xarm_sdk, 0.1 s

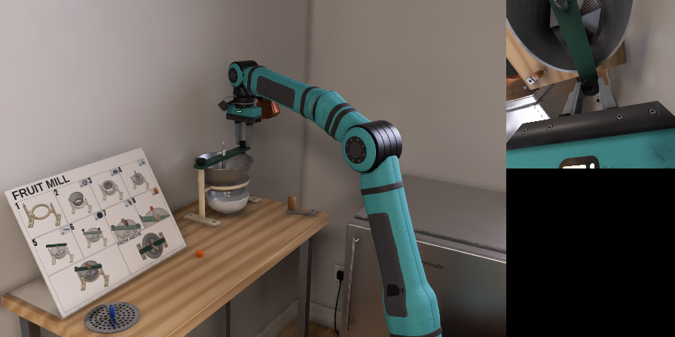R 604 -527 203, 0 0 -100, 89 -46 0, 28. Camera 319 1207 689, 14 -94 -31, -99 -15 1
arm.set_servo_cartesian([603.8, -526.9, 202.7, 179.9, -0.1, 62.4])
arm.set_gripper_position(219)

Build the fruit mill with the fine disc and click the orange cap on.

arm.set_servo_cartesian([603.5, -527.3, 203.2, 180.0, 0.0, 26.4])
arm.set_gripper_position(142)
